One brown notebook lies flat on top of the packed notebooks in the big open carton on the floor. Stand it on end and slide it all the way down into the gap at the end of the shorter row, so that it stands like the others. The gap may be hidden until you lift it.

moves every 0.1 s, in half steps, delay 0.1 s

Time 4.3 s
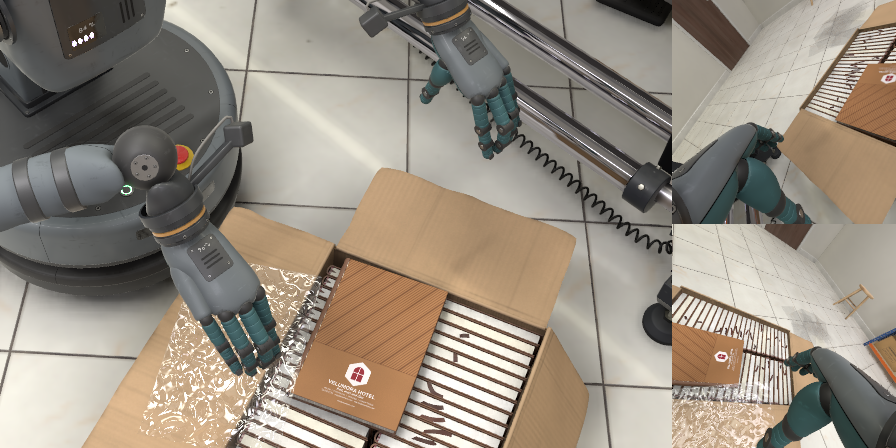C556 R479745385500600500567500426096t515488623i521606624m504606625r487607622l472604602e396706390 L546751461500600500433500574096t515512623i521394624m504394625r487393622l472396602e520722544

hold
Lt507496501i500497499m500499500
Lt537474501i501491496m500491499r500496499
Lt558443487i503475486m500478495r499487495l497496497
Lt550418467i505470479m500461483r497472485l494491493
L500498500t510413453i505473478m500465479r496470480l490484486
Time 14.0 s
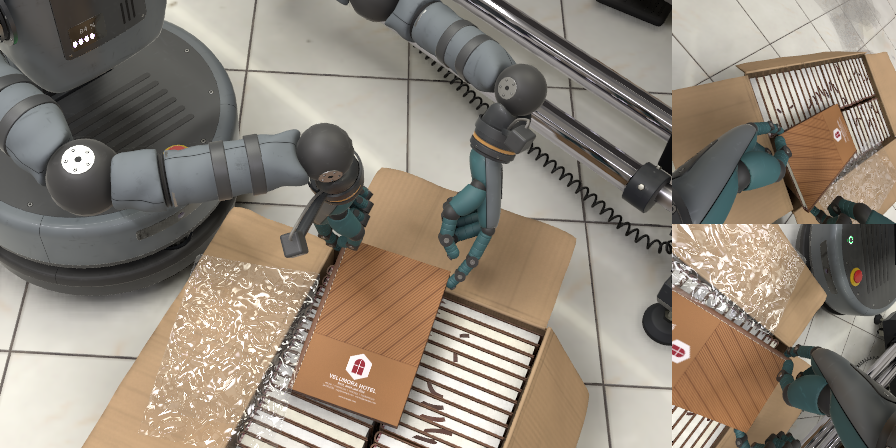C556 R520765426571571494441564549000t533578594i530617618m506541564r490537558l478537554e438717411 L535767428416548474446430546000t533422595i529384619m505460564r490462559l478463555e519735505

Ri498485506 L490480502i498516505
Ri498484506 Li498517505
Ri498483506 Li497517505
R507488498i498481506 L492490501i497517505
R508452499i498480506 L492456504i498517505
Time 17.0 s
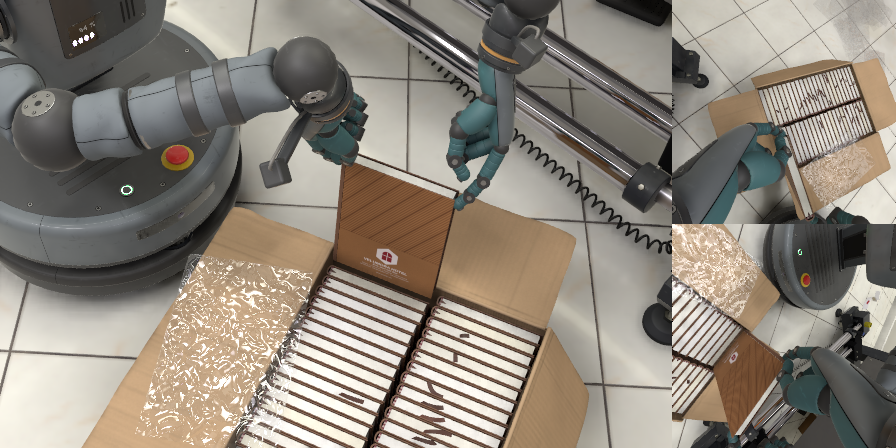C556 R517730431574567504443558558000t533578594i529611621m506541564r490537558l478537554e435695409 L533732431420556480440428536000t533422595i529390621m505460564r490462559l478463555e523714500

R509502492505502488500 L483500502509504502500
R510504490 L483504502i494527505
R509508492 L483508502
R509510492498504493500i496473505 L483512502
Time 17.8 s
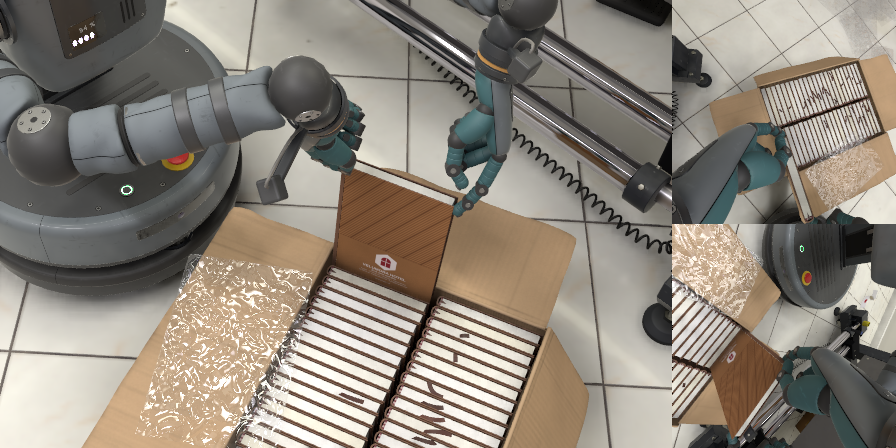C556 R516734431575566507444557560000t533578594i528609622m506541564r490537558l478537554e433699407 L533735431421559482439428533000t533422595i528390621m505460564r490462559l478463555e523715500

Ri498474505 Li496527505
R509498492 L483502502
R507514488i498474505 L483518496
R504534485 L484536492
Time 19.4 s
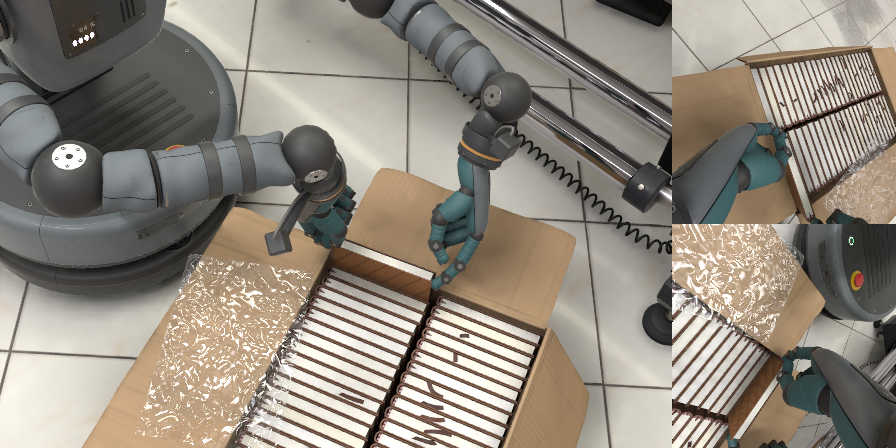C556 R513774431570571495440563549000t533578594i529605623m506541564r490537558l478537554e435714407 L532776430417548472445431546000t533422595i528393622m505460564r490462559l478463555e519738509

R478490508 L485514503i497519504
R485484506498502496500i498490502 L487516503i496518504
R503480500i499496501 L487518503
R522480492i501510499 L489514501i496516504
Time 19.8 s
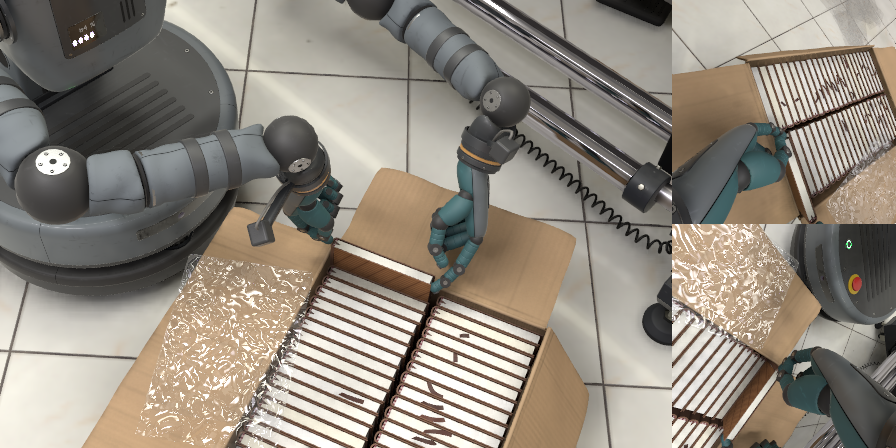C556 R511772432571570493441564549000t533578594i527589626m506541564r490537558l478537554e432712405 L532778430417548472445431547000t533422595i529394623m505460564r490462559l478463555e518739509

R545490483i502516497 L489510501
R556504476i502517496 L492506501i496514503
R542520480 L493504499i496514503
R522528489i500506498 L494502498
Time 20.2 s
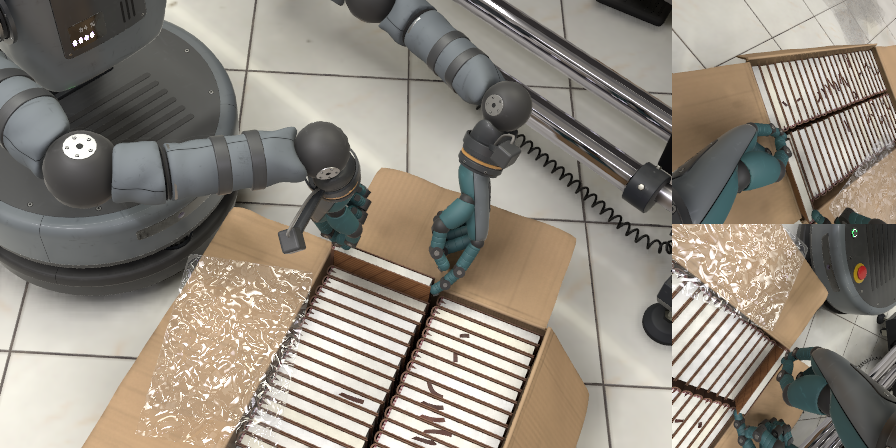C556 R521772428571570494441564549000t533578594i529607622m506541564r490537558l478537554e440714412 L533780430416548473445431547000t533422595i527396623m505460564r490462559l478463555e518739508

R508532496i500503499 L498498496i497512503
R500532500 L503496497
R498524499 L503494497i499507502
R498516499e497522503 L505494497i502496499
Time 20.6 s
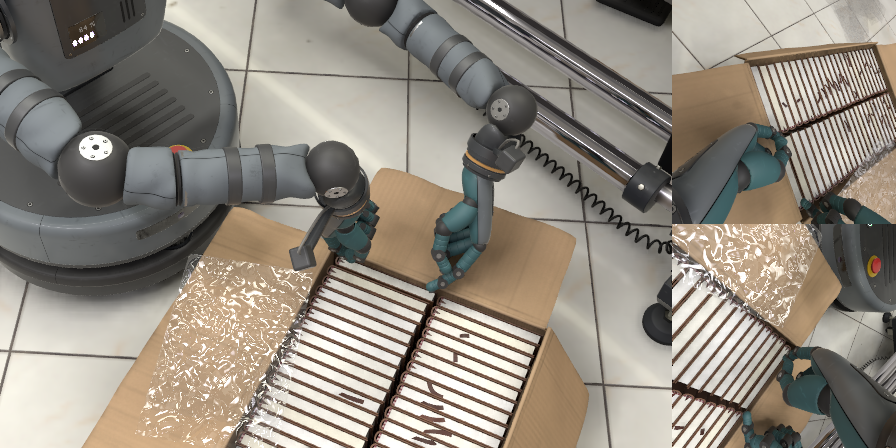C556 R522779427571570493441564549000t533578594i528610622m506541564r490537558l478537554e441718414 L534779429415547474447430547000t533422595i525406626m505460564r490462559l478463555e518738505

Li503489497
L501496498i503490497
L500498500i502491497
Li501494498
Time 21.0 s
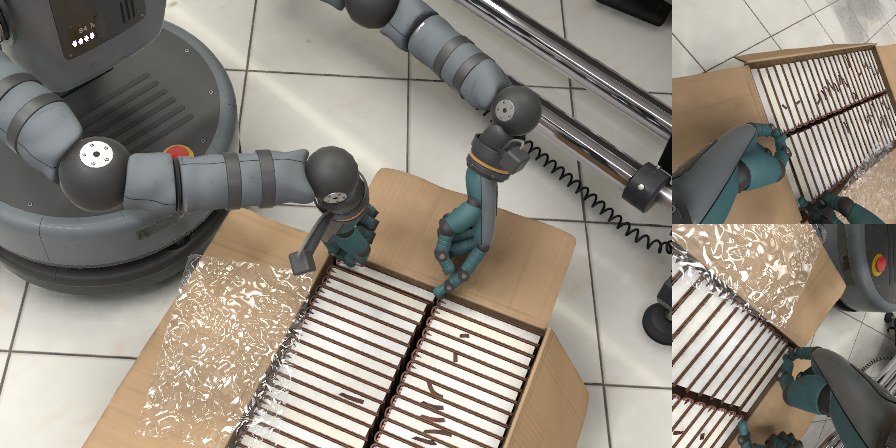C556 R522780427571570493442565549000t533578594i528610622m506541564r490537558l478537554e441719414 L535779428415547474447429547000t533422595i528394623m505460564r490462559l478463555e518737503

R499496502 L499496502
R499482502 L497482500
R496462502 L499460502
R482434500 L500434516
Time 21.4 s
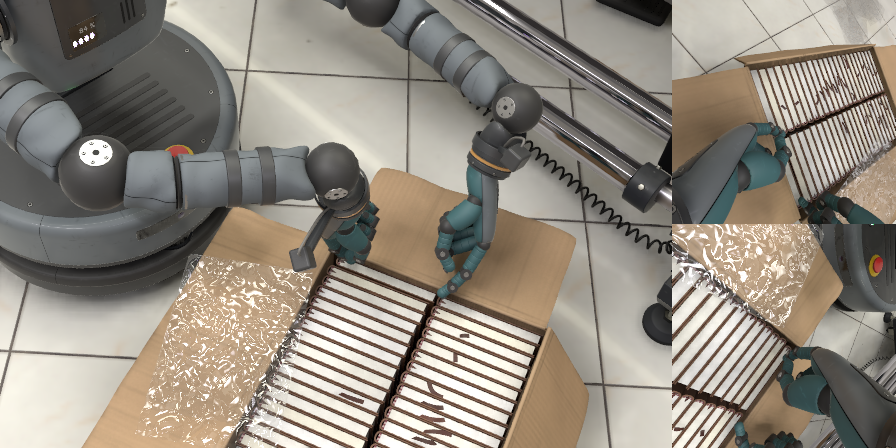C556 R522776428571570493442565549000t533578594i528610622m506541564r490537558l478537554e440717413 L535775429415547474447429547000t533422595i529390622m505460564r490462559l478463555e519736504

R466412500 L500414534
R452408502 L500406547
R446414502 L501412552
R452434502 L500432547
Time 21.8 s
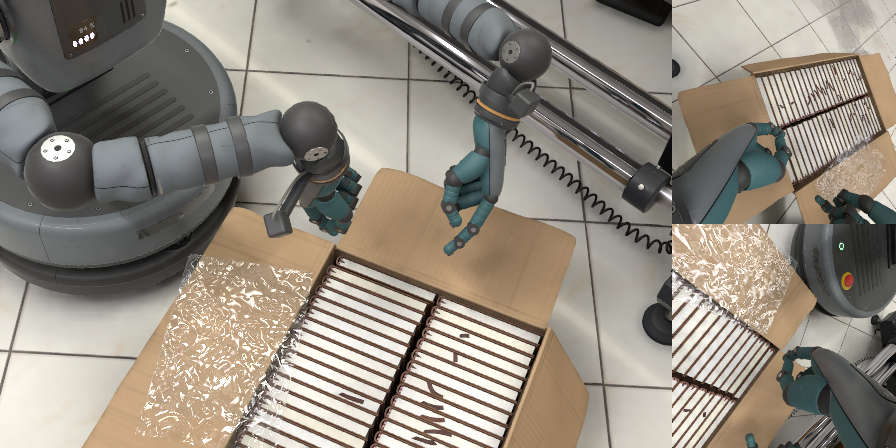C556 R513757428572569493442565549000t533578594i528610622m506541564r490537558l478537554e432707405 L535756438416547474446430547000t533422595i529390622m505460564r490462559l478463555e522731514

R463454503 L501454537
R480478502 L499478520
hold
hold
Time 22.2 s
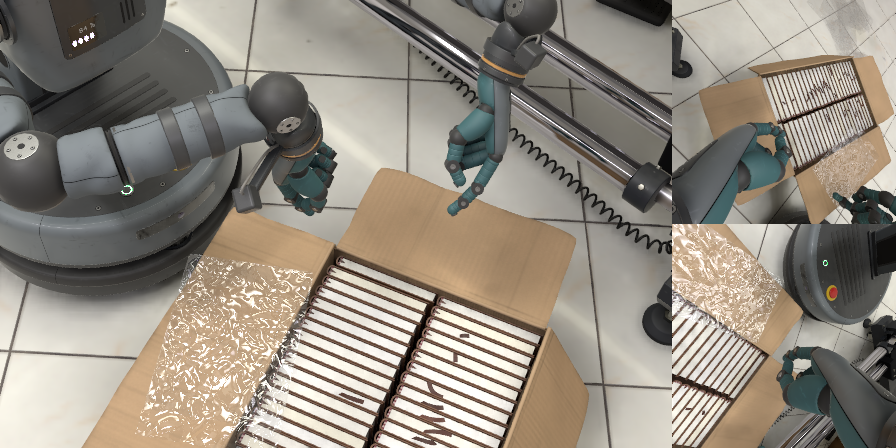C556 R508751428571570493442565549000t533578594i528610622m506541564r490537558l478537554e429704402 L535750443415547474447430547000t533422595i529390622m505460564r490462559l478463555e523729518

hold
hold
hold
hold
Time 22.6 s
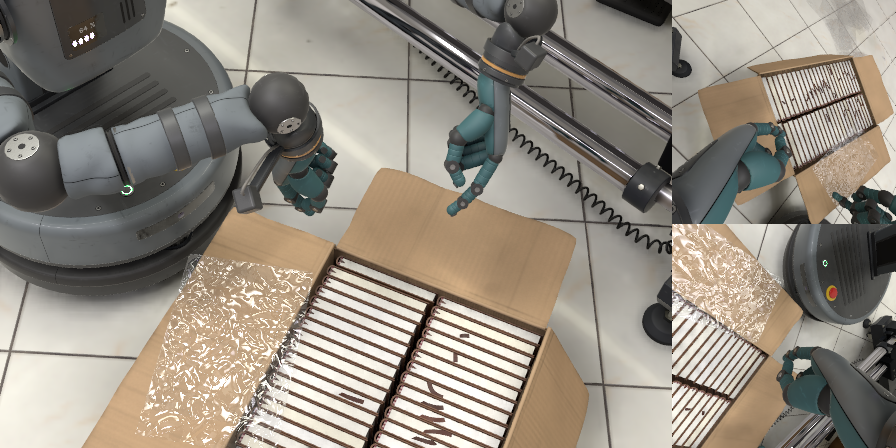C556 R508751428571570493442565549000t533578594i528610622m506541564r490537558l478537554e429704403 L535750443415547474447429547000t533422595i529390622m505460564r490462559l478463555e523729518

hold
hold
hold
hold
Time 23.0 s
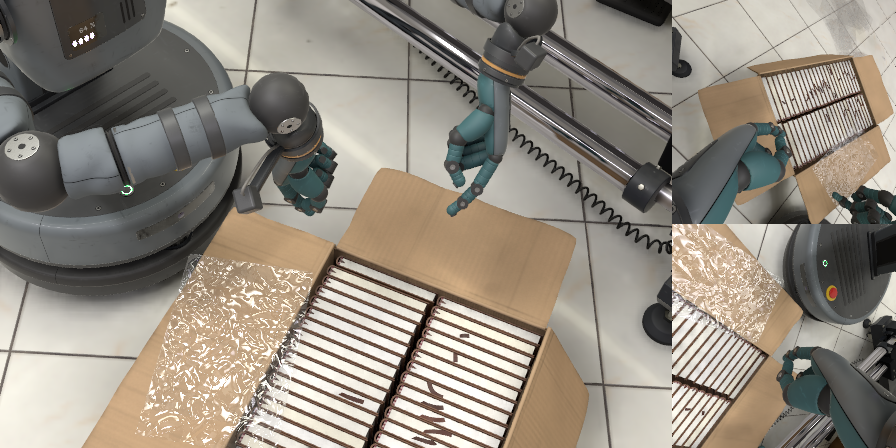C556 R508751428571570493442565549000t533578594i528610622m506541564r490537558l478537554e429704403 L535750443415547474447429547000t533422595i529390622m505460564r490462559l478463555e523729518

done
